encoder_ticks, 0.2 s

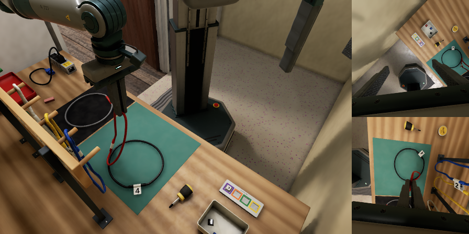R joints 82 72 -80 117 83 -94 14, 510 -441 261, 4 -8 -100, 52 -85 9, 6. L joints 113 -1 -98 52 -67 97 -127, 696 -54 480, 0 0 -100, 0 -100 0, 128. Torso joints 792. Camera 960 -403 724, -62 17 -76, 28 96 -1
2976,2863,1134,3384,2997,979,2205,6,3331,2031,929,2637,1288,3154,604,128,792

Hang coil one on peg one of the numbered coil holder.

3032,2810,1163,3301,3015,907,2160,0,3331,2031,929,2637,1288,3154,604,128,792
